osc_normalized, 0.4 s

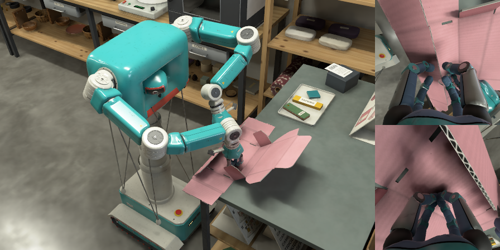R 512 -45 13, 0 16 -99, -4 99 16, 0, tips 0 -4 120, 5 0 120, 0 5 120, -5 0 121. L 441 27 64, 46 -9 -89, 76 56 33, 30, tips 0 21 123, 17 0 121, 0 -22 123, -22 0 123. Base. Camera 1095 -1045 1206, -48 59 -65, 80 59 -6

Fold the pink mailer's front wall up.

[0.000, 0.000, 0.000, 0.000, 0.000, 0.000, 1.00, 0.000, 0.000, 0.000, 0.000, 0.000, 0.000, 0.000, 0.000, 0.000, 0.000, 0.000, 0.000, -0.285, -0.006, 0.068, -0.044, -0.178, -0.015, 0.53, 0.000, 0.000, 0.000, 0.018, 0.000, 0.011, 0.000, 0.000, 0.000, 0.000, 0.000, 0.000, 0.000, 0.000, 0.000]
